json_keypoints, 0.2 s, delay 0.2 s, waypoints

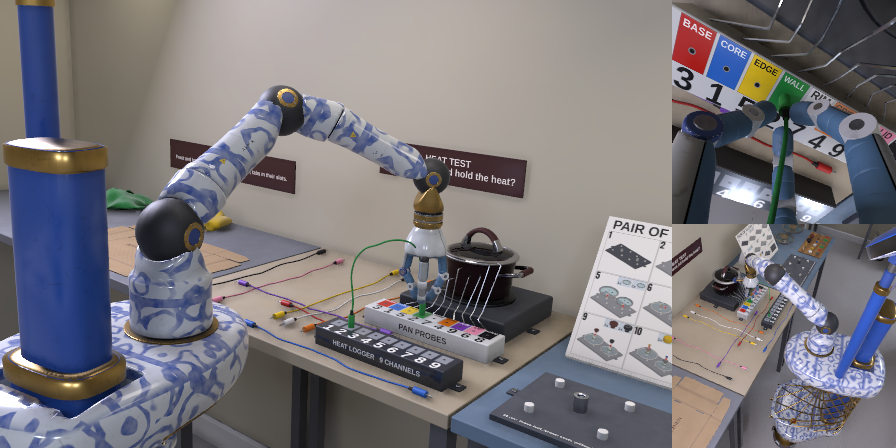R 519 -273 84, 1 1 -100, -17 -98 -1, 14, tips 0 -16 147, 12 7 146, -14 7 147. Base. Camera -822 -814 590, 84 48 -24, 50 -87 4
{"arm": {"points": [517.7, -273.7, 204.5, 521.5, -256.4, 84.6, 515.6, -289.7, 84.4], "thumb": [0.0, -15.6, 146.5], "index": [12.1, 7.0, 146.4], "middle": [-13.6, 6.8, 146.5]}, "base": [0.0, 0.0, 0.000]}

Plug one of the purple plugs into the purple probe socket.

{"arm": {"points": [519.0, -271.8, 228.5, 522.1, -254.8, 108.6, 516.4, -287.4, 108.4], "thumb": [0.0, -14.7, 146.3], "index": [12.1, 7.2, 146.3], "middle": [-12.4, 7.2, 146.3]}, "base": [0.1, -0.3, 0.000]}
